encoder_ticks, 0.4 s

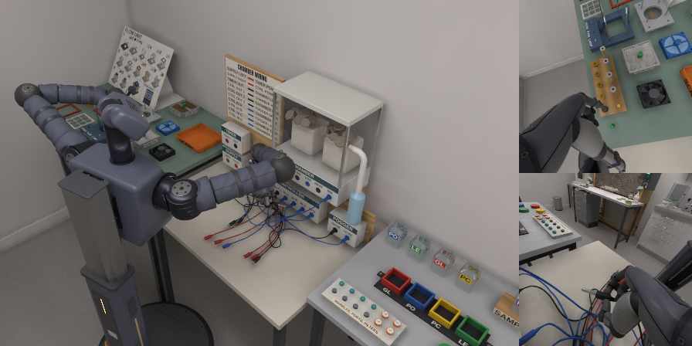R joints 100 42 -120 94 -78 109 46, 446 -346 942, 9 -42 -90, -98 -19 -1, 0, tips 16 37 105, 19 58 108, 7 45 62, -10 43 56, -22 42 51. L joints -12 115 14 126 -80 75 -43, 414 340 1057, 17 -49 -85, 0 -87 50, 72, tips 15 12 123, 16 -106 124, 6 -44 74, -10 -40 66, -21 -39 60. Torso joints 700. Base. Camera -743 -964 2133, 69 40 -61, 51 -86 1
3188,2524,678,3118,1161,3290,2573,0,16,37,105,19,58,108,7,45,62,-10,43,56,-22,42,51,1915,3356,2207,3483,1133,2905,1564,72,15,12,123,16,-106,124,6,-44,74,-10,-40,66,-21,-39,60,700,0,0,2048

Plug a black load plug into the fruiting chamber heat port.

3258,2607,633,3244,934,3276,2280,0,22,61,89,25,32,88,7,46,62,-10,43,55,-21,42,51,1915,3356,2207,3484,1133,2905,1565,72,15,12,123,16,-106,124,6,-44,74,-10,-40,66,-22,-39,60,700,0,0,2048
